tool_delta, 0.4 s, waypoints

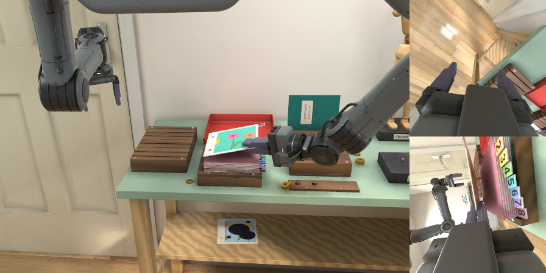R 99 490 975, -83 19 52, 21 98 -2, 6. L -352 452 1235, 0 100 0, 92 0 39, 94. Base. Camera 599, -2 43 90, 100 4 0

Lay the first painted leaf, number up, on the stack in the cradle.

R499515503500500500495 L500500500
